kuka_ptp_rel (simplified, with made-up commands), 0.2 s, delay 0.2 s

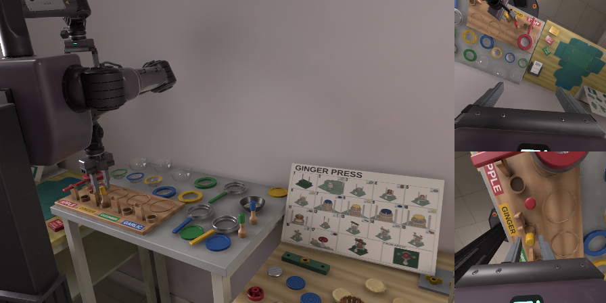R joints 89 6 -113 111 -69 -10 131, 305 17 97, 0 0 -100, 89 -47 0, 35. L joints 143 7 -145 62 -85 65 121, 567 186 496, 0 0 -100, 0 100 0, 110. Torso joints 916. Base. Camera -748 -776 636, 91 26 -33, 25 -97 -7

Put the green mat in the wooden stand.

R: PTP_REL {A1 4.41, A2 6.51, A3 0.23, A4 7.16, A5 -0.08, A6 2.11, A7 0.29}
R: GRIP(74.5)
L: PTP_REL {A1 -0.01, A2 -0.30, A3 -0.26, A4 -0.29, A5 -0.10, A6 0.33, A7 -0.24}
